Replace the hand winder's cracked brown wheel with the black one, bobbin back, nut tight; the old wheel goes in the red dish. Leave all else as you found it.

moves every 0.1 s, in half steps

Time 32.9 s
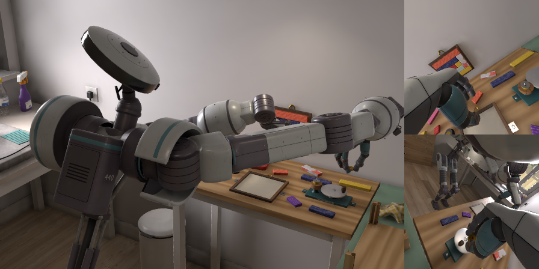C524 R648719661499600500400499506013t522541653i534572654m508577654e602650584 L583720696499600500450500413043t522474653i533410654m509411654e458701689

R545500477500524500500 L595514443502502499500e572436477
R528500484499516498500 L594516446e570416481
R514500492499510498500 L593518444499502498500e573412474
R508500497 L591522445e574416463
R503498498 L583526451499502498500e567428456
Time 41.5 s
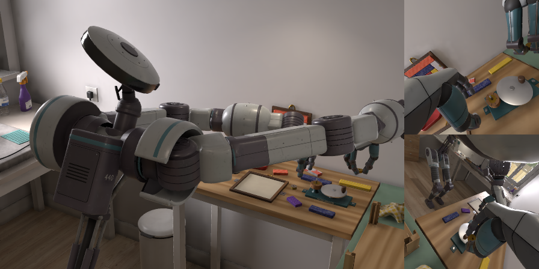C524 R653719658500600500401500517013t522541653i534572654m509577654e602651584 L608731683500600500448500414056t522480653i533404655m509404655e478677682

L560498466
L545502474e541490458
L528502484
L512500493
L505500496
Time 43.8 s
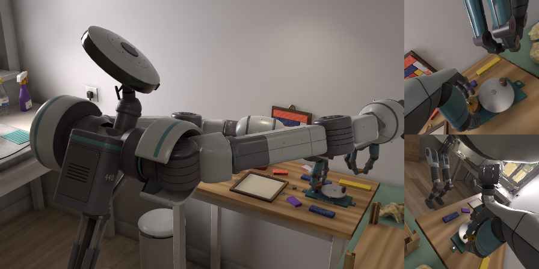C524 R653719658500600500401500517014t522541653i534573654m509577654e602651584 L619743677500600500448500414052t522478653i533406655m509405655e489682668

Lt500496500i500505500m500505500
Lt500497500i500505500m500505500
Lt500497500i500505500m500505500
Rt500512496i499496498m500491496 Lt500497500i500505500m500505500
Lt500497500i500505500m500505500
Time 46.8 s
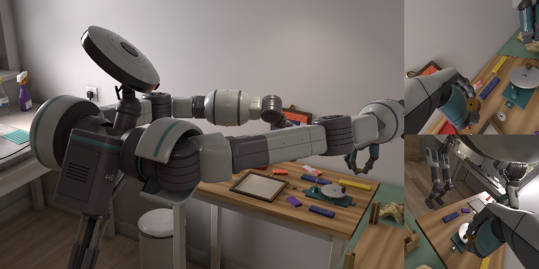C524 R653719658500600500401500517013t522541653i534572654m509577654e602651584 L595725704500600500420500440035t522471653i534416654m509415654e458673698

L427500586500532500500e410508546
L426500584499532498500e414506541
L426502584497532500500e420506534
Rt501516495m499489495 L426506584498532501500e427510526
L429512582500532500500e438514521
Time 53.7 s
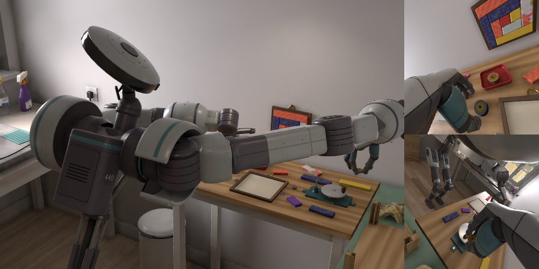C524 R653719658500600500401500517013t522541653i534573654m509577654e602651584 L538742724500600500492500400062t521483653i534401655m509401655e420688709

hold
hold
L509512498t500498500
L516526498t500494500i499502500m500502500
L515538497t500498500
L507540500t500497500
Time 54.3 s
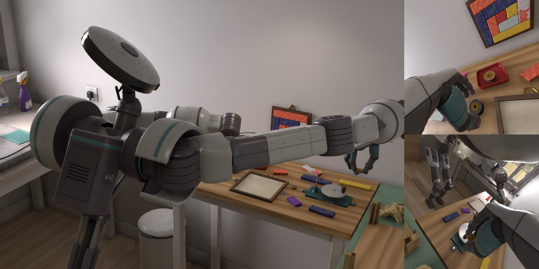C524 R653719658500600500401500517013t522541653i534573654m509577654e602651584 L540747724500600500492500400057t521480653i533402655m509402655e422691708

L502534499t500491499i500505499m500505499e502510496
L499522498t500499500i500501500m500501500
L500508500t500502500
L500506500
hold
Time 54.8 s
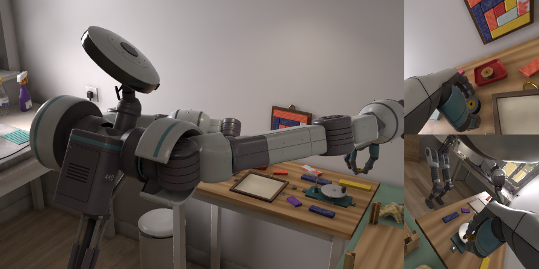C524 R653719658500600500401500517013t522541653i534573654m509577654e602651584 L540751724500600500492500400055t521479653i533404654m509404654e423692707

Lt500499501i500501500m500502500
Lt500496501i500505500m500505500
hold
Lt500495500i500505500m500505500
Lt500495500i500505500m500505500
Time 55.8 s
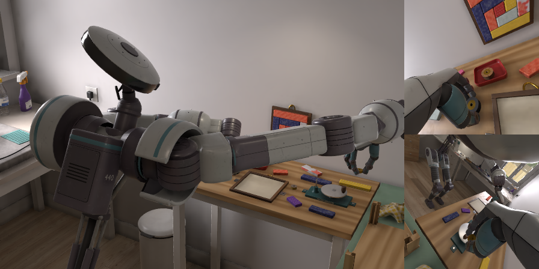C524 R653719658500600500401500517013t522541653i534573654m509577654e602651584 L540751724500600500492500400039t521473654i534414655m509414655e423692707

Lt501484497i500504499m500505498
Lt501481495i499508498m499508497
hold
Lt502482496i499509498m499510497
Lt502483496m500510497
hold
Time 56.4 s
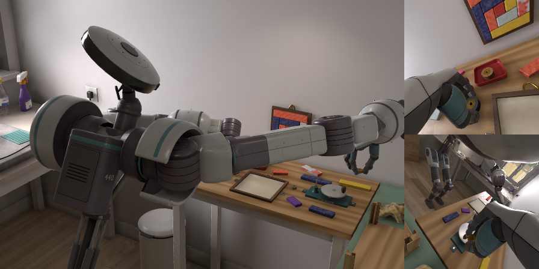C524 R653719658500600500401500517013t522541653i534573654m509577654e602651584 L540751724500600500492500400036t522470653i534414654m509413654e423693707

hold
L500482500
L500462500
L500438500500504500500
L500426497500508500500e497462512
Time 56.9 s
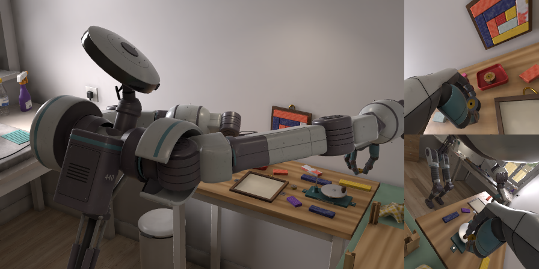C524 R653719658500600500401500517013t522541653i534573654m509577654e602651584 L540742724500600500490500401036t522470653i534414654m509414654e422690708

L510426493500510500500e505458511
L524438485500510500500e521466505
L549456472498510501500e544476495
L569466459498512501500e562482487
L585480450500512500500e576488479
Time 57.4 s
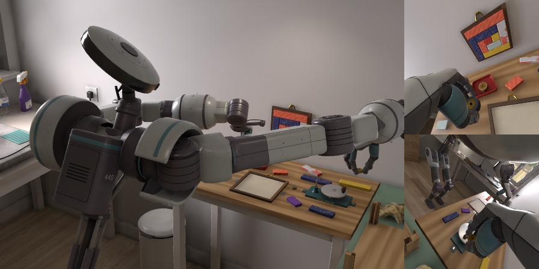C524 R653719658500600500401500517013t522541653i534573654m509577654e602651584 L549730719500600500481500402036t522470653i534414654m509414654e430682708

L590490447502512499500e580494474
L592500443500514500500e582498470
L590498444500514500500e580496466
L591500445500514500500e579494462
L591498445500514497500e578494460
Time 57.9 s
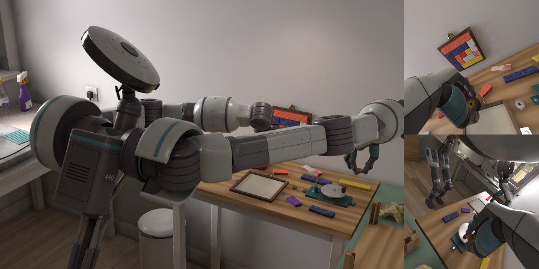C524 R653719658500600500401500517013t522541653i534573654m509577654e602651584 L576729703499600500468499405036t522470653i534414654m509413654e452680700

L590500444500514497500e575494457
L590500444500514497500e578474458
L593498444502514499500e580458454
L591500445502514499500e578472448
L591500445500514497500e573488441
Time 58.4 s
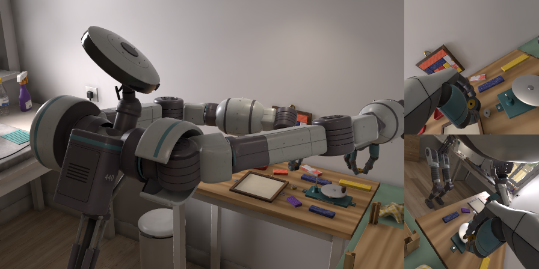C524 R653719658500600500401500517013t522541653i534573654m509577654e602651584 L600729689499600500457500410036t522470653i534414654m509414654e472674687

L589502445500512497500e571494435
L582500450500512497500e565494437
Rt498516495i499496499 L571504458500510497500
L549508472502508499500
L528510484502506499500
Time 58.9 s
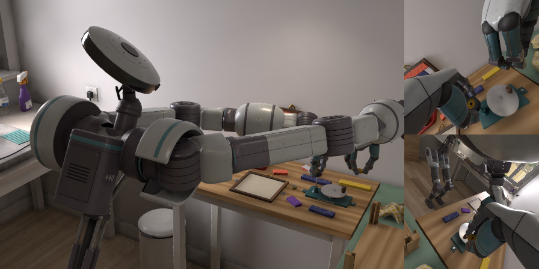C524 R654719658500600500401500517013t521541653i534573654m509577654e602651584 L618730678499600500449500414036t522470653i534414654m509414654e488673672

L511510495
L503506500
L502502499
L502500499499500498500
hold
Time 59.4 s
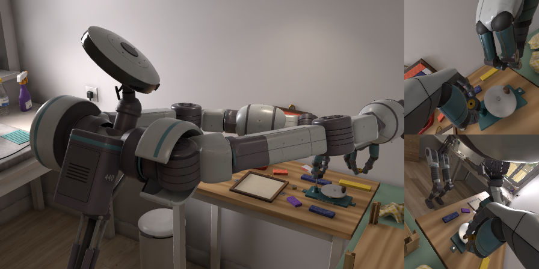C524 R653719658500600500401500517013t521541653i534573654m509577654e602651584 L619731677500600500448500414036t522470653i534414654m509414654e489674670

hold
hold
L498500501
hold
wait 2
L500504500i498510498
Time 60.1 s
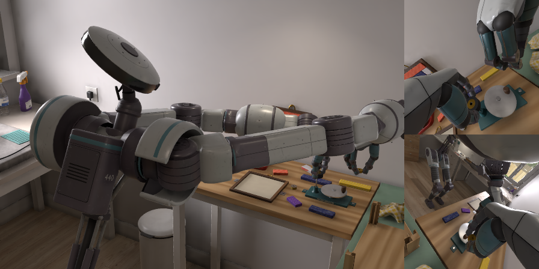C524 R653719658500600500401500517013t521541653i534573654m509577654e602651584 L618731677500600500448500414035t522470653i534414654m509414654e489674670

L498510501
L498512501
Rt500516495 L498510501
L500510500
L500510500
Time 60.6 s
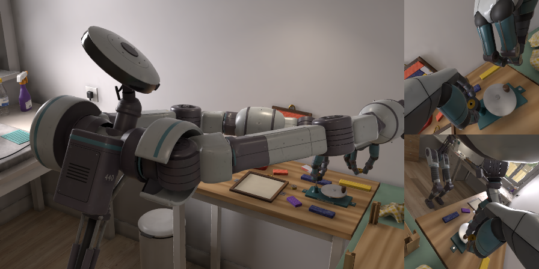C524 R653719658500600500401500517013t521541653i534573654m509577654e602651584 L618734677500600500448500414035t522470653i533414654m509414654e489676670

L500510500
L500510500
L500512500
L500512500
L500512500
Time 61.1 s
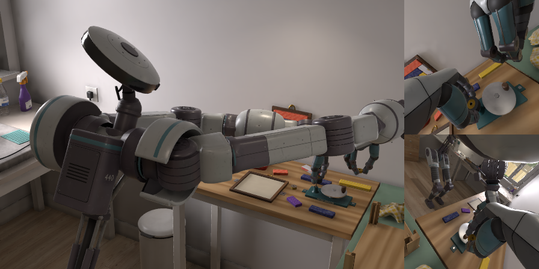C524 R653719658500600500401500517013t521541653i534573654m509577654e602651584 L618737678500600500448500414035t522470653i533414654m509414654e489677670

L500514500
L500512500
L500512500e502498499
L500510500
L500510500
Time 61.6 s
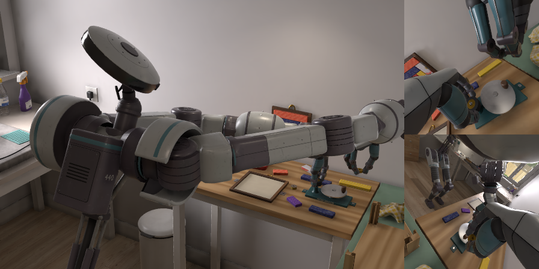C524 R653719658500600500401500517013t521541653i534573654m509577654e602651584 L618740678500600500448500414035t522470653i533414654m509414654e489678669

L499512498
L500512500
Rt501516495 L500512500
L500512500
L500508500
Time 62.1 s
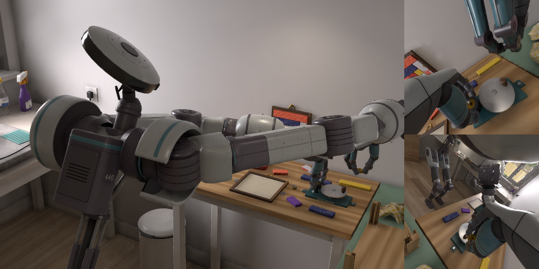C524 R653719658500600500401500517013t522541653i534573654m509577654e602651584 L618743678500600500448500414035t522470653i533414654m509414654e489680669

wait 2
Lt501488498i499507499m500507498
Lt500497500i500502500m500502500
Lt500501500i500499500m500499500
hold
L499502498i500499500m500499500
Lt500500499i500499500m500499500
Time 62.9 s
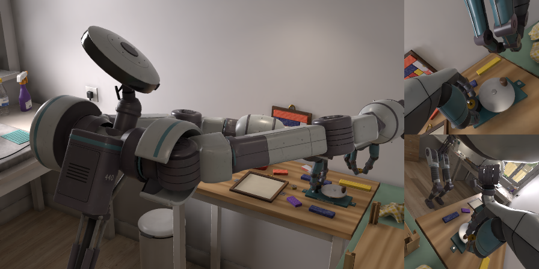C524 R653719658500600500401500517013t522541653i534573654m509577654e602651584 L618743678500600500448500414039t522472653i534413655m509412655e489680669

Lt500503500i500496500m500496500
Lt500507500i500494500m500494500
hold
Lt500503500i500498500m500498500
L500496500
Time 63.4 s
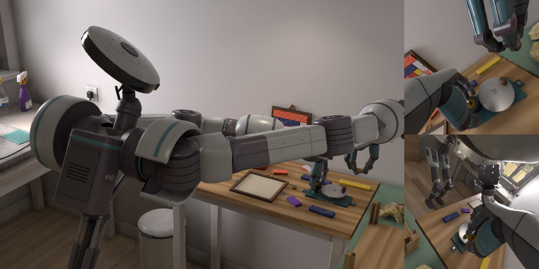C524 R653719658500600500401500517013t522541653i534573654m509577654e602651584 L618743677500600500448500414051t522478653i534407655m509406655e489680669

L500480500
L498462501t500497500i500502500m500502500
L495452504t500499500i500501500m500501500
L484452509t500494499i500503499m500503499
L463464520t500499500i500502500m500502500e468480544
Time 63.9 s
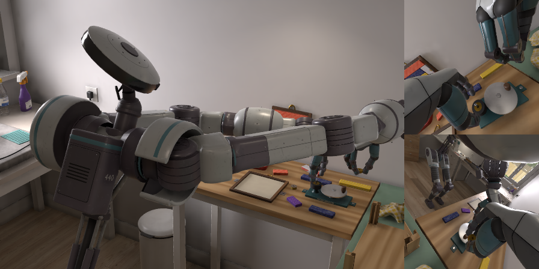C524 R653719658500600500401500517013t522541653i534573654m509577654e602651584 L616733678500600500448500415045t522474653i534409654m509409654e488676672

L440478534t500499500i500501500e451488561
L425496543t500494500i500503500m500504500e432500570
L422512542t500500501i500501500m500501500e429512565
L436532535t500498500i500502500m500502500
L458546524t500502500m500499500
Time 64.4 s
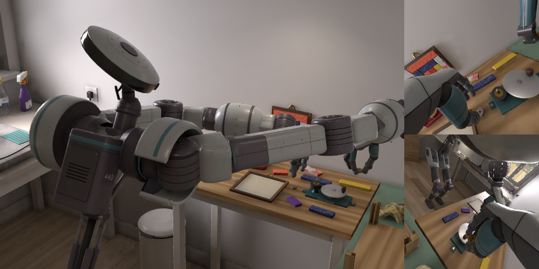C524 R653719658500600500401500517013t522541653i534573654m509577654e602651584 L599736688501600500448501414040t522472653i534411654m509411654e472677687

L480544510t500501500
L494534502
L498520501
L498510501m500501500
hold
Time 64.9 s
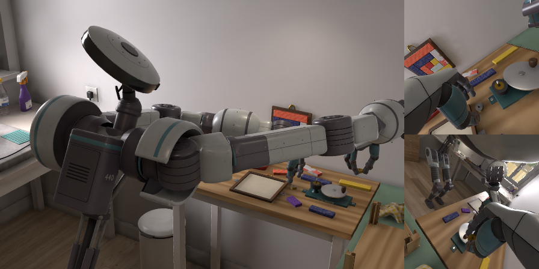C524 R653719658500600500401500517013t522541653i534573654m509577654e602651584 L597742689500600500448500414041t522473653i534412654m509411654e469682688

hold
hold
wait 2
L502502499
L506514498
L510528497t500496500i500502500m500502500
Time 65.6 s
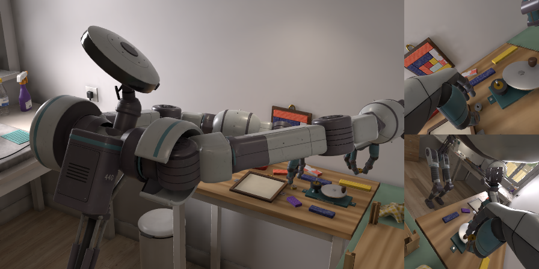C524 R653719658500600500401500517013t522541653i534573654m509577654e602651584 L598744688500600500448500414041t522473653i534412654m509412654e470682688

L509538498t500499500i500501500m500501500e510512490
L504540499t500498500
L500530500t500493499i500503500m500503499
L500520500t500499500i500501500m500501500
L500508500t500494499i500503499m500503499
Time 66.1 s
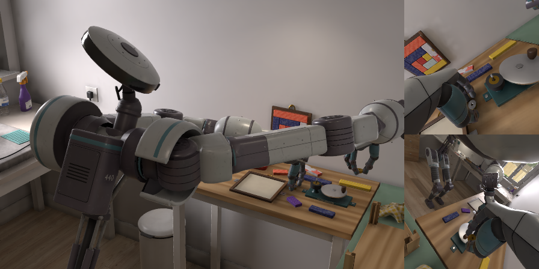C524 R653719658500600500401500517013t522541653i534573654m509577654e602651584 L599751688500600500448500414033t522468653i534415654m509414654e471686686

L500506500t500502500i500499500m500500501
hold
Li500499501
Lt500500501m500501500
Lt500497501i500505500m500505500
Lt500496500i500506500
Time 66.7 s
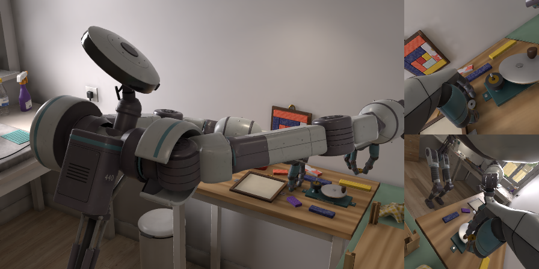C524 R653719658500600500401500517013t522541653i534573654m509577654e602651584 L599752688500600500448500414033t522469653i534415655m509416655e471686685

Lt500494500i500506500m500505500
Lt500494500i500505500m500505500
Li500506500m500505500
Lt500495500i500506500m500505500
L500502500t500499500i500506500m500501500
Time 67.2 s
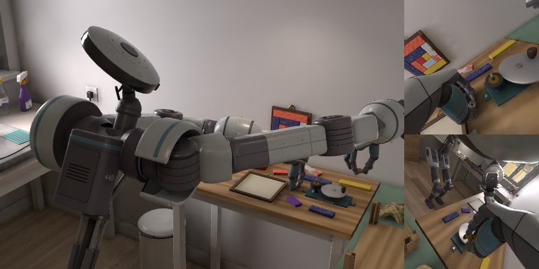C524 R653719658500600500401500517013t522541653i534573654m509577654e602651584 L599752688500600500448500414019t522463654i534424655m509423655e471686686

Lt500497499i500501499m500501499
Lt500492498i499503499m500503499
Lt501487496i499504498m500506497
Lt501484495i499507498m500508497
hold
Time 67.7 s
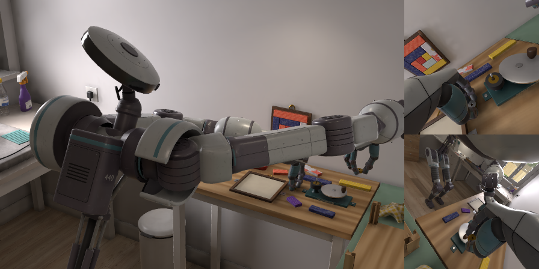C524 R653719658500600500401500517013t522541653i534573654m509577654e602651584 L599752688500600500448500414016t522461653i534425655m509424654e471686685

hold
L500482500t501486496
L500462500
L500436500e504464509
L502422499e503456510
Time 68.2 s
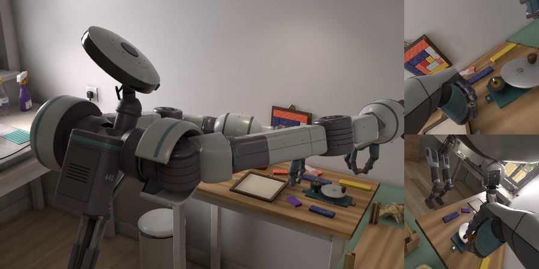C524 R653719658500600500401500517013t522541653i534573654m509577654e602651584 L599745688500600500448500414016t522461653i534426655m509424654e471683687

L511416495e514454502
L522432486e523464491
L542452476e543470471
L560470466
L572488460
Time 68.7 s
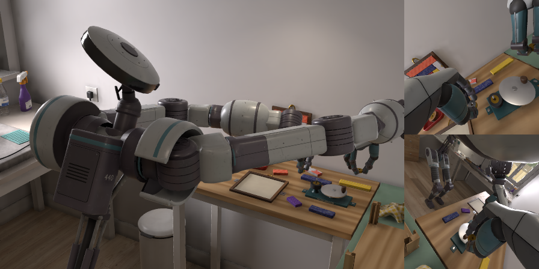C524 R653719658500600500401500517013t522541653i534573654m509577654e602651584 L607729684500600499448500414016t522461653i534426655m509424654e478674682

L568502460
L549510472
L527512485
L512510496
L506506498
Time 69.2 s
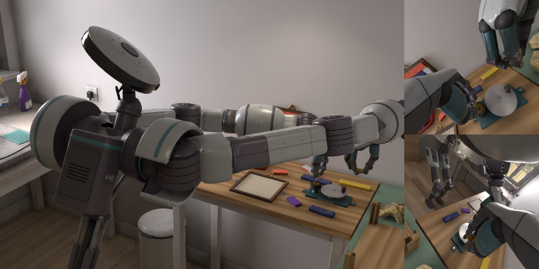C524 R653719658500600500401500517013t522541653i534573654m509577654e602651584 L618731677500600500448500414016t522461653i534426655m509424654e489674671

hold
hold
hold
hold
hold
L500502500
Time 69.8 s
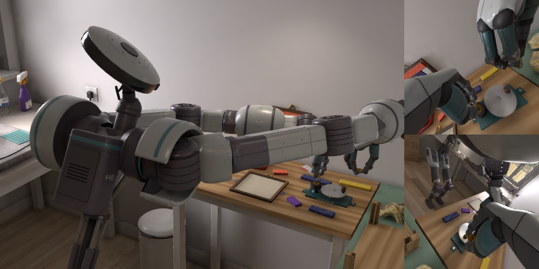C524 R653719658500600500401500517013t522541653i534573654m509577654e602651584 L618731677500600500448500414016t522461653i534426655m509424654e489675670

L502506499
L503510498
L502512499
L500510500e502498499
L500510500
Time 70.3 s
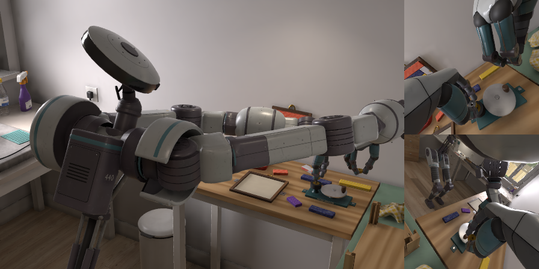C524 R653719658500600500401500517013t522541653i534573654m509577654e602651584 L619734677500600500448500414016t522461653i534426655m509424654e489675670

L500508500
L500512500
L500510500
L500512500
L500512500
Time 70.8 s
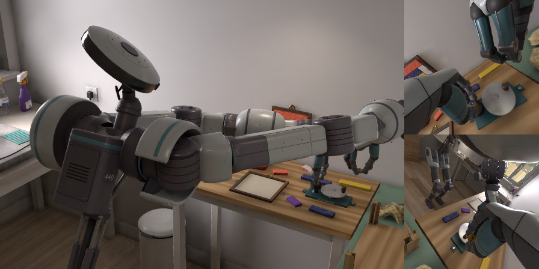C524 R653719658500600500401500517013t522541653i534573654m509577654e602651584 L619736677500600500448500414016t522461653i534426655m509424654e489676670

L500512500t502486497i498507498m499508497
L500510500
L500510500
L500510500
hold
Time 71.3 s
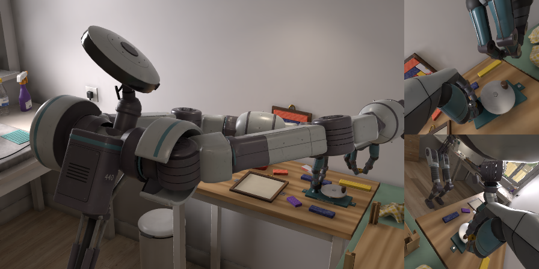C524 R653719658500600500401500517013t522541653i534573654m509577654e602651584 L619739677500600500448500414016t522461654i533426655m509424654e489678669

L500502500
Rt502516495
hold
Lt501489497i499506498m500505498
Lt500496499i500502499m500502499
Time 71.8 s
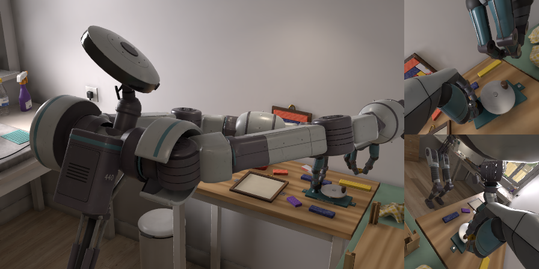C524 R653719658500600500401500517013t523541653i534573655m509577654e602651584 L619739677500600500448500414016t522461654i533425655m509424654e489678669

Lt500501500i500499500m500499500
hold
Lt500501500i500499500m500499500
Lt500501500i500499500m500499500
Rt499516495 Lt500503500i500496500m500497500
Lt500506500i500491500m500493500
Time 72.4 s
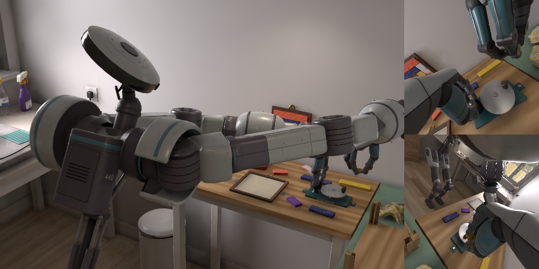C524 R653719658500600500401500517013t523541653i534573655m509577654e602651584 L619739677500600500448500414023t522465654i533422655m509421655e489678669

Lt500507500i500488500m500489500
Lt500505500i500492500m500493500
Li500498500
Lm500501500
L500498500
L500482500
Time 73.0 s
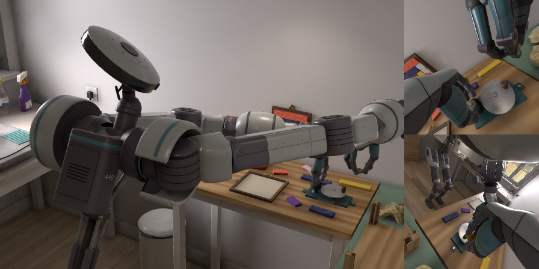C524 R653719658500600500401500517013t523541653i534573655m509577654e602651584 L619739677500600500448500414036t522470654i533414655m509414655e489678669

L500460500t500499500
L500432500e500464510
L497418500e499454513
L491418504e493456518
L481430511e488462524
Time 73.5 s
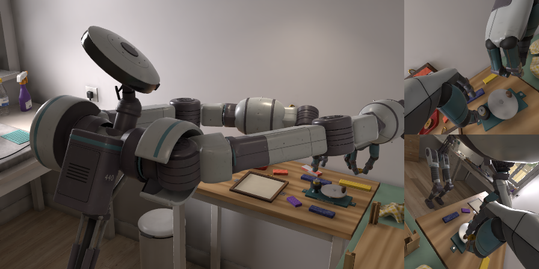C524 R653719658500600500401500517013t523541653i534573655m509577654e602651584 L617721678501600500448500414035t522470654i533414655m509414655e489670672

L459446528e464470546
R497500502 L435460540e443458567
R486500508 L415478553e422466580
R469502515 L405488557e412482580
R449508525 L399500559e410514573
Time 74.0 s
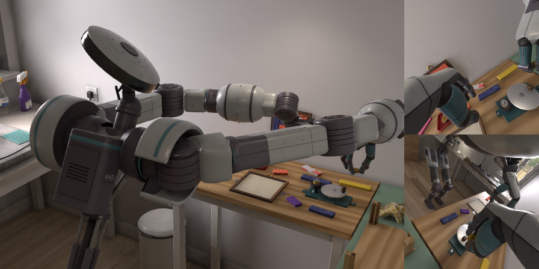C524 R649720660500600500401500517013t523541653i534573655m509577654e603650582 L598713689501600501448501414035t522470654i533414655m509414655e473662689

R435510533 L401500558
R422514540t498515495 L401502558
R415518543 L404502558
R413522544 L409502555e413502547
R418526543 L421502548e421498538
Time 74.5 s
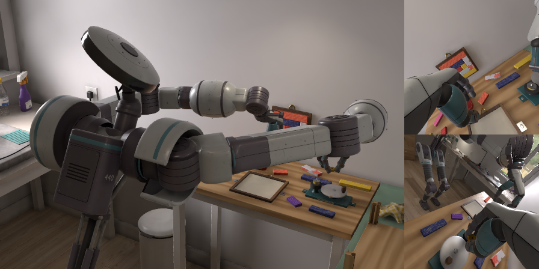C524 R628725671501600499401501517013t522541653i534573655m509577654e604648576 L574713704501600500448501414035t522470654i533414655m509414655e448666704

R430532536 L443500534
R446534527 L465500520
R469532515 L483502510
R489526505 L494502505
R498516501
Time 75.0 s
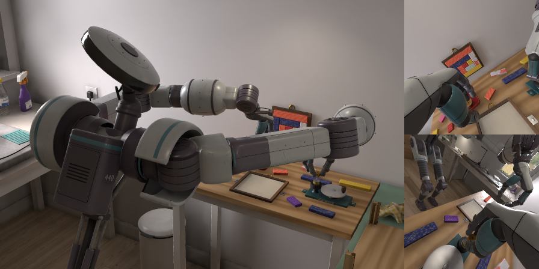C524 R619732676500600500401500517013t522541653i534573655m509577654e604650578 L567713708500600500448500415035t522469654i533414655m509414655e439666708

R500508500 L500500500
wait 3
R500500500
hold
hold
R500502500
R502506499
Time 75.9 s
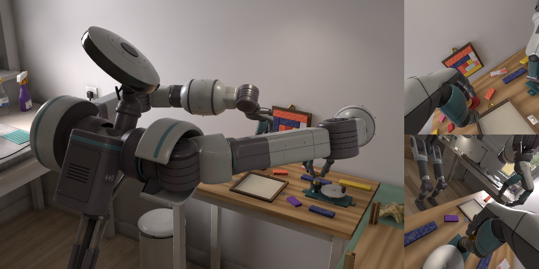C524 R618733676500600500401500517013t522541653i534573655m509577654e604651578 L567713708500600500448500414035t522469654i533414655m509414655e439666708

R502510499
R502512499
R500510500
R500510500
R498508501
